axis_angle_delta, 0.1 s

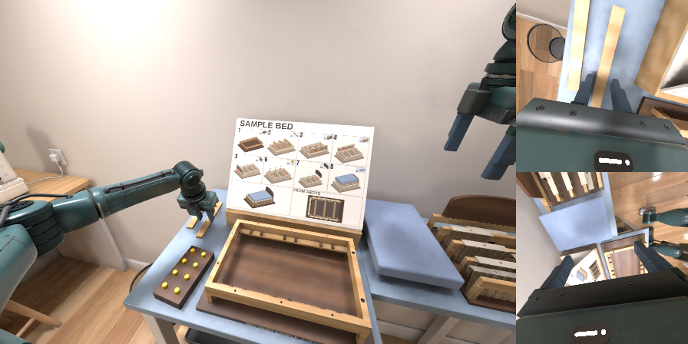R 548 -258 350, 0 0 -100, -100 0 0, 110. L 583 340 35, 29 2 -96, 8 -100 1, 33. Base. Head 16 29. Camera 117 24 504, 84 24 -48, 27 -96 0

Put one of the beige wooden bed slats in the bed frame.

right position: 0.0 0.0 0.0
left position: 0.1 0.0 -0.2; rotation: -0.11 0.06 -0.99 0.3
base: 0.0 0.0 0.0
